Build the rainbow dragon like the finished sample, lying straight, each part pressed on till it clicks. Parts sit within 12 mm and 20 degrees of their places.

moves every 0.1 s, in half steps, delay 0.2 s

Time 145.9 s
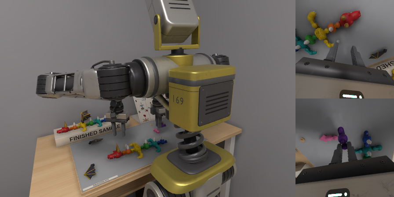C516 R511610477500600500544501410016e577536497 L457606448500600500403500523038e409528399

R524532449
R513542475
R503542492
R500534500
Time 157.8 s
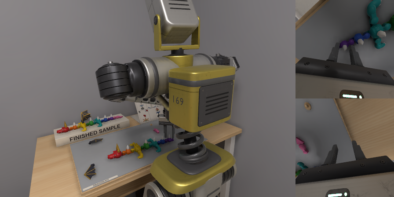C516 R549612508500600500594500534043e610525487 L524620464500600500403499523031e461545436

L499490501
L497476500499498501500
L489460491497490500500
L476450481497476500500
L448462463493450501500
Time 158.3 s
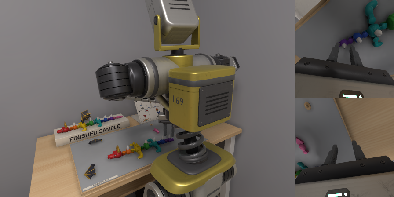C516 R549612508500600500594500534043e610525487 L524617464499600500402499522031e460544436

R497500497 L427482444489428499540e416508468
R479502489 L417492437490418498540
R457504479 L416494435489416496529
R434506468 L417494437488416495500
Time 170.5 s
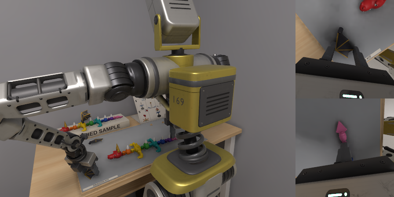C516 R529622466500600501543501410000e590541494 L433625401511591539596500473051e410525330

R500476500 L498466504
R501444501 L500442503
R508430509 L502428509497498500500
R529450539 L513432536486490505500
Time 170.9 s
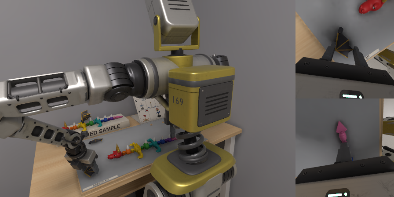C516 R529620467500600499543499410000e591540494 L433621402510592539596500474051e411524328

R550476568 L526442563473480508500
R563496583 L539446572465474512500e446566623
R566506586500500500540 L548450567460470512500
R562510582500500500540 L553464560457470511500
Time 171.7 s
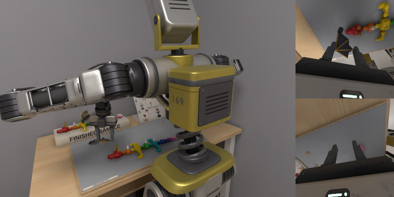C516 R549611493500600499543499409044e615528484 L448598423494600498600506503051e403537371

L600496553446464497500e577482651
R501500501 L605500546448462493500e584488623
L610510537450462488500e586516592
Re497498503 L595522523460468488500
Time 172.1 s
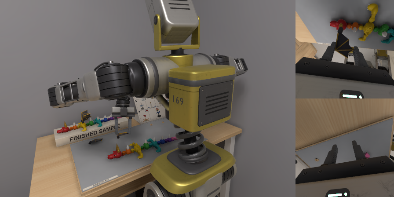C516 R555612501500600499543500410044e618527481 L467597435500590457596513526051e416539408

L566534508475478490500
L535536501488488495500
R500502500 L513528499
L503518500
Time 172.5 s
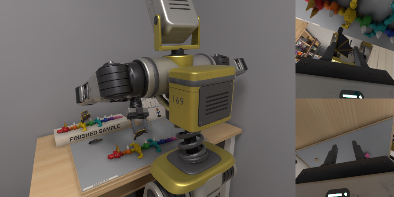C516 R555611501500600499543500410044e618527482 L487601440519572434589517543051e432545422

L499508499501500499500
hold
hold
hold
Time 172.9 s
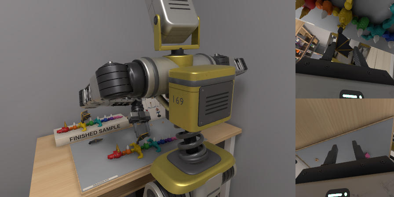C516 R555612501500600499543500410044e618527482 L489605440521571433588517545051e434547423

L501504499
L502508496
hold
hold
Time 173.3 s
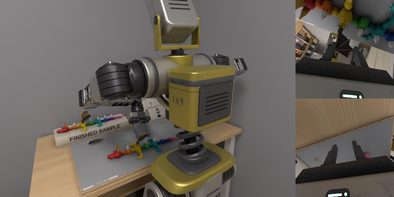C516 R555612501500600499543500410044e618527482 L489606440521571433588517545051e434548422

hold
L499504499500502500500
L500508497500504500500
L500510497
L501508499
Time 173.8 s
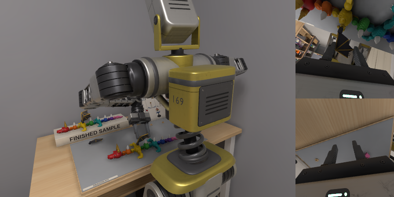C516 R555612501500600499543500410044e618527482 L489607439520571433588516544051e434548422

L500506500
hold
hold
R500500500
L500504500500500497527
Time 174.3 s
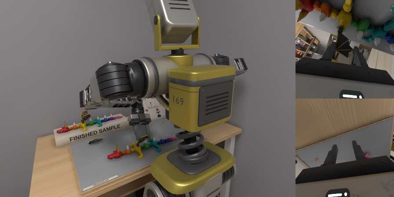C516 R555612501500600499543500410044e618527482 L489608439520571432589517543051e435549423

hold
L500502500500500500500
hold
L500498500
L498490507
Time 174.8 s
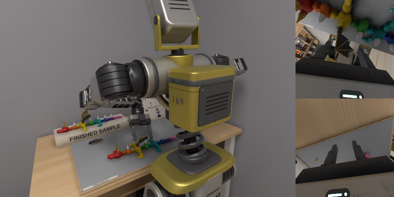C516 R555612501500600499543500410044e618527482 L489608439520571433589516544078e434549422

L495484515506500500460
L485494513529504509460
L475506508557506519460
L473512505572508521461
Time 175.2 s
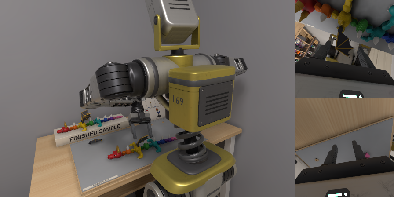C516 R555612501500600499543500410044e618527482 L489606441520572434589516544069e434548423

L471514504575508522500
L474514504573508519500
L478514506567508515500
L489518502543506510500
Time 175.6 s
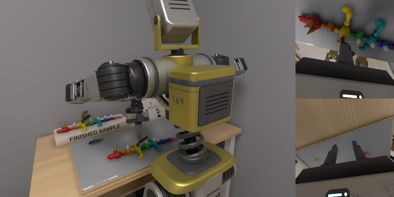C516 R555612501500600499543500410044e618527482 L483609442504597477589508545000e422539416

L496524501517502504500
L499522501
L500514500
L500506500
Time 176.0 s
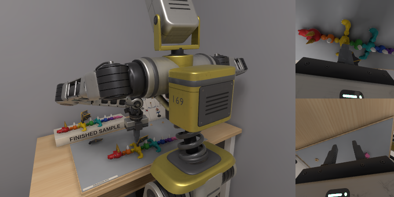C516 R555612501500600499543500410044e618527482 L480613443496599510591499542000e418540410

hold
L500508500
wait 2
L500512500
L500516500
L500518500
hold
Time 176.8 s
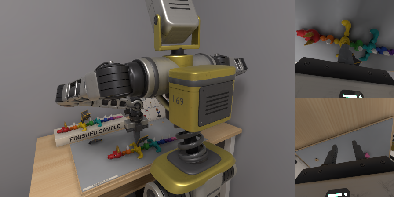C516 R555612501500600500543500410044e618527482 L480614443496599510591500542000e418540410

hold
L500522500
L499524501
hold
L499524501
hold
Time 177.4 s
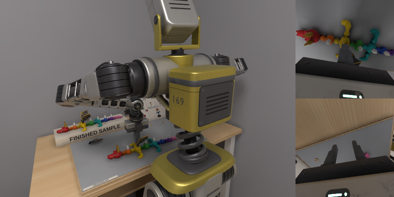C516 R555612501500600500543500410044e618527482 L480614443496599510591500542000e418541410

hold
L500500500
L500474497
L501444499
L496430501500502500500
L468450515493512498500
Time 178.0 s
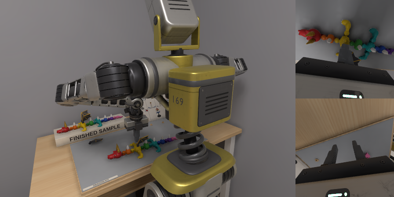C516 R555612501500600499543500410044e618527482 L480610442496599509591500542000e418540410

L437478529485524495500
L415504540481532493500
L404522545478538493540
L397528546476540494540
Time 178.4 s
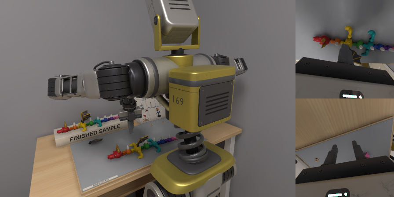C516 R555612501500600499543500410044e618527482 L470602447499600503595500531000e413532407

L395528547476540497540
L395528547476542500538
L395528547477542501500
L397526546479538503500
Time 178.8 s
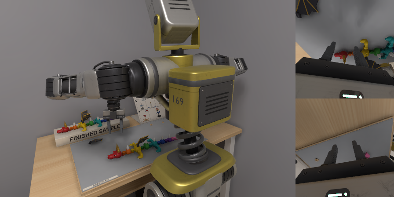C516 R555612501500600500543500410044e618527481 L448607457501599484600500502068e412532405

L402524544480536504500
L418520537481532506500
L434516529487526506500
L461510519494516505500
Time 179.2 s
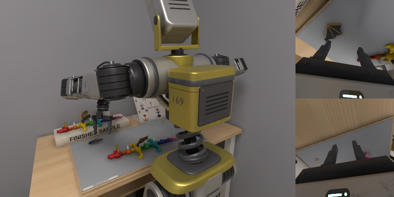C516 R555612501500600499543500410044e618527482 L425613467493595469597499474078e421535416

L485504508
L499500501500502503500
hold
hold
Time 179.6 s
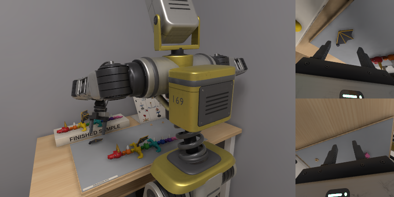C516 R555612501500600499543500410044e618527482 L419615470488593465594500465078e428537422

L500510500
L499522499
L499534499
L500540500
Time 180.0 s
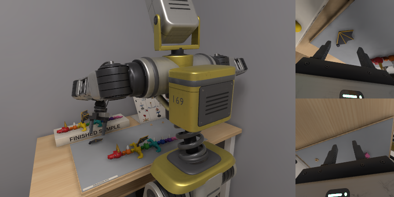C516 R555612501500600499543500410044e618527482 L418616470487593465594500465078e429538422

L501536501
L500526500
L500516500
L500508500500502500460
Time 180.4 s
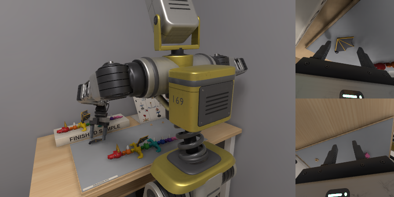C516 R555612501500600499543500410044e618527482 L418624470487593465594500465078e432543424

L500504500500502500460
L500502500500500500460
L500500500500500500490
L500500500500500500490
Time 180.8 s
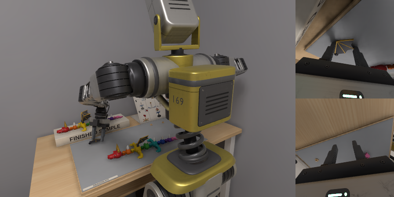C516 R555612501500600499543500410044e618527482 L418625470487593465593500464052e434544424

L500486500500500500490
L501468501
L506444500503498500500
L513428497506496498500
L530436492516490497500
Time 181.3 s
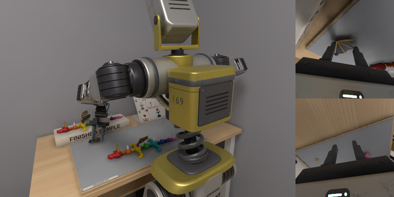C516 R555612501500600499543500410044e618527482 L418622470487593465593500464051e432542423

L553458485526484496500
L565472483530482495500
L575472482537478497500
L588470479544476498500e459476445
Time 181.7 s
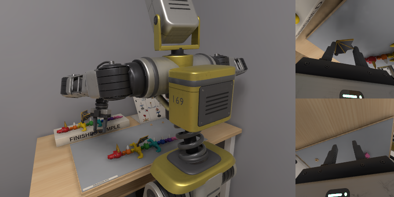C516 R555612501500600499543500410044e618527482 L425609468490597476596503471051e419532414

L598468475548474500500
L602464474552472502500
L604462472552470505500
L605460471553470509500
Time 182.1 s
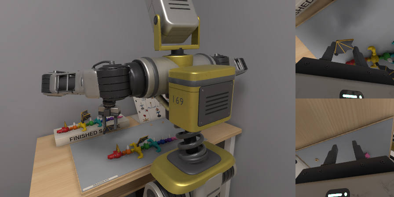C516 R555612501500600499543500410044e618527482 L444602464492599507599509491051e410527402

L605460471552470513500
L602458471551468516500
L591470473549470516500e597542607
L571500477537476515500e607532597
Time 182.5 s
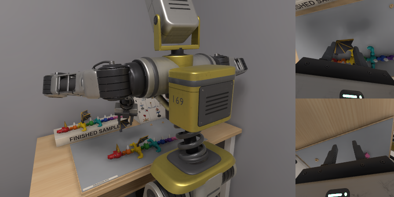C516 R555612501500600499543500410044e618527482 L467593457480588543597514517051e413530406

L545528487525484513500e589518571
L519542494e554504537
L503548497503498500500e524494519
L497548500e518492514
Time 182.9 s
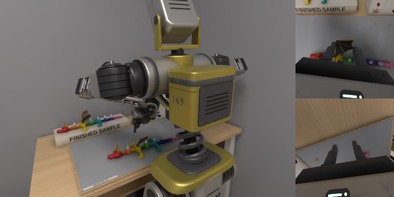C516 R555612501500600499543500410044e618527482 L483593452461569561591517539051e434537426

L500542500e518492514
L500532500e516496510
L500520500e511498506
hold
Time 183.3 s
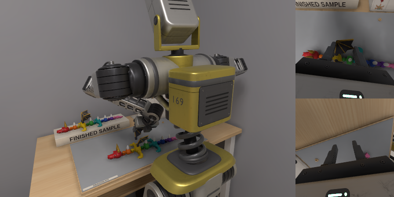C516 R555612501500600499543500410044e618527482 L483603452461568562590516539051e439536430

L500502500
hold
hold
L497504500499502501500
L497510500499504501500
